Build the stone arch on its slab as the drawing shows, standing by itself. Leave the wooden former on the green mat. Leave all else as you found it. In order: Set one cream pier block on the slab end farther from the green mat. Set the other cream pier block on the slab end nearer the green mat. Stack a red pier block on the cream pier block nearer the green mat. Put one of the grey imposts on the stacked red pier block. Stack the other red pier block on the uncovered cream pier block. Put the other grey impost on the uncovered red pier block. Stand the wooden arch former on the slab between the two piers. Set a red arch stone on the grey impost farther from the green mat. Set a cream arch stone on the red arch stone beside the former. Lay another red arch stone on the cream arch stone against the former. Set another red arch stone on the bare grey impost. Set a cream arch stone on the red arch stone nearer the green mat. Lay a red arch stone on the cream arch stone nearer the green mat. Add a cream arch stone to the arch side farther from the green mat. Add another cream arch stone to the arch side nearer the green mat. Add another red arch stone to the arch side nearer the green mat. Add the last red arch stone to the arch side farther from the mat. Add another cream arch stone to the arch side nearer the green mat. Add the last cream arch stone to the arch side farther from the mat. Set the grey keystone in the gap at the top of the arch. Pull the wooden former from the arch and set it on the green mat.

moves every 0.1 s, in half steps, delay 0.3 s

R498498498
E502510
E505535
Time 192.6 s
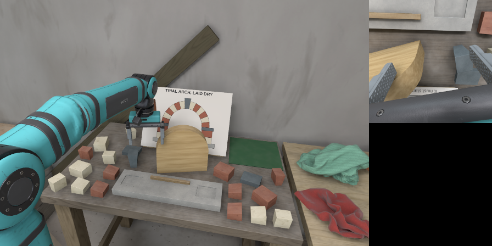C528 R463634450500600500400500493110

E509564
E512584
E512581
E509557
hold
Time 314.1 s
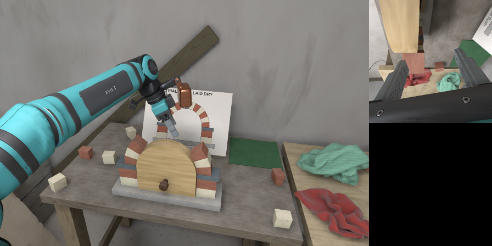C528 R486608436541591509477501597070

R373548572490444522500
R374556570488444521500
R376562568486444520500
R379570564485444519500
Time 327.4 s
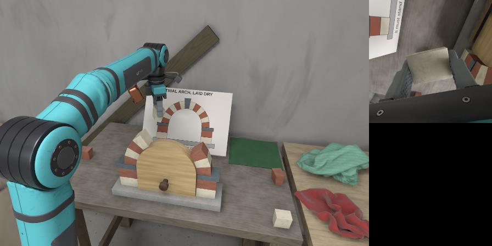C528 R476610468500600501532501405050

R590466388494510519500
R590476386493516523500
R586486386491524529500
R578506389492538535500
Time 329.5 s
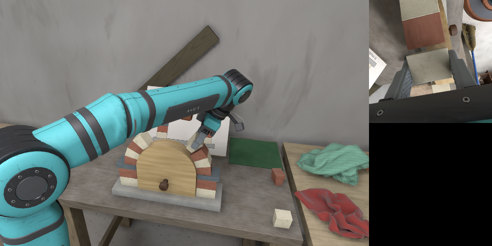C528 R508616424455589508483500401050

hold
hold
R499498496
hold
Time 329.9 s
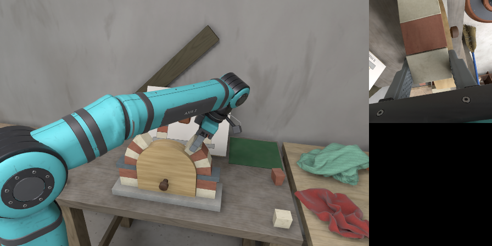C528 R507618424455589508483500401050

hold
R500498498500500500516
hold
R498498498
hold
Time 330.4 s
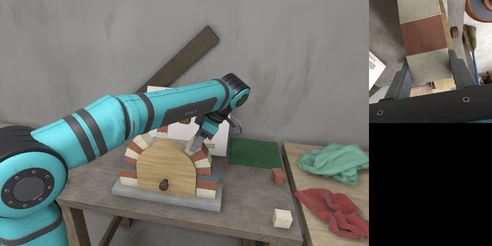C528 R507618424455589508483500401050

R502490498
R510476496
R526452496
R546426494500498498500
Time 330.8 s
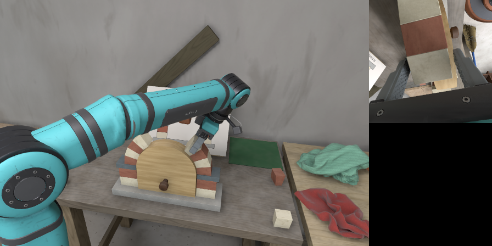C528 R507618424455589508483500401066

R573418500499496494500
R601426507498494488500
R624450516497492482504
R639476523497490478500
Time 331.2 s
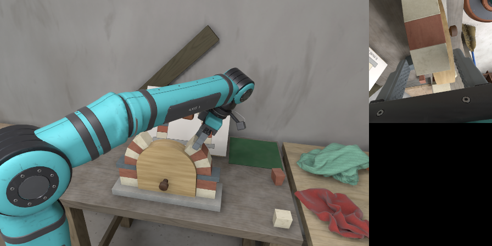C528 R512610424455589508483500401066

R644502527497490476500
R643522531497490476500
R641538534497490476500
R637552536499490476500
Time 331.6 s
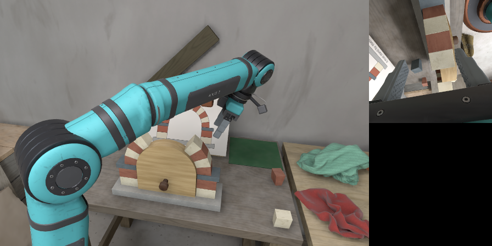C528 R531603426463593505488500401070

R632564536500490476500
R627574534500490476500
R620582534498490476500
R616590534499490476500
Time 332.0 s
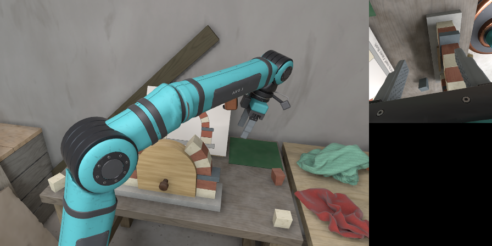C528 R554609432474597502493500400070

R609596534499492478500
R605600532500492480500
R598606529500494482500
R592614528502494484500
